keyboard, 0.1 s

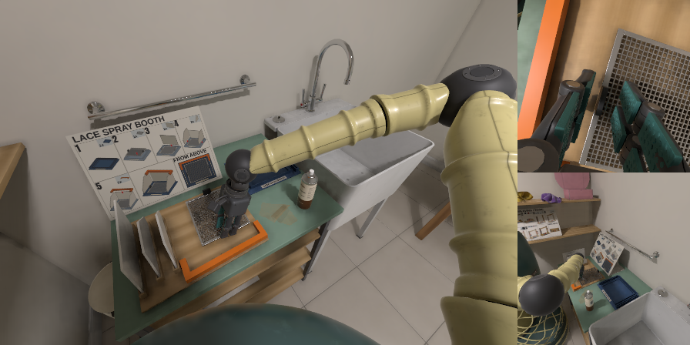R -101 551 345, -26 95 -15, -50 0 86, 30. Base. Camera 599, 0 68 73, 100 0 0

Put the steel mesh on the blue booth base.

> f1
